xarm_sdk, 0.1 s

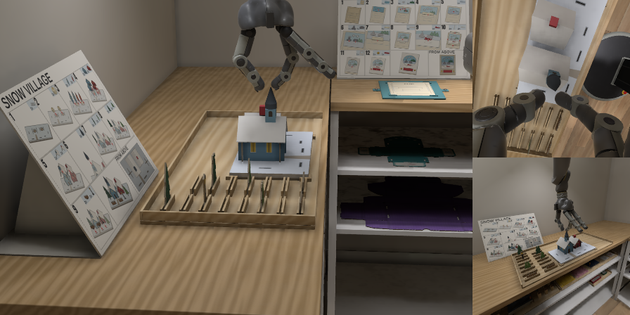R 568 -19 193, -3 -5 -100, -98 -18 4, 13, tips 0 -21 175, 30 122 160, 0 15 177, -30 125 157. Base. Camera 524 1552 531, 7 -95 -31, -100 -7 -2
arm.set_servo_cartesian([568.4, -19.4, 192.6, 177.6, -2.2, -79.7])
arm.set_gripper_position(71)
arm.move_thumb(0.0, -20.7, 174.9)
arm.move_index(30.3, 121.5, 159.9)
arm.move_middle(0.0, 15.4, 176.6)
arm.move_ring(-30.3, 124.5, 157.2)
base.move(0.0, 0.0, 0.0)

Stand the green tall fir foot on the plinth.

arm.set_servo_cartesian([589.9, 15.9, 203.6, 177.9, -6.3, -82.2])
arm.set_gripper_position(0)
arm.move_thumb(0.0, -12.3, 172.0)
arm.move_index(30.3, 122.1, 159.3)
arm.move_middle(0.0, 1.9, 171.9)
arm.move_ring(-30.3, 122.3, 159.4)
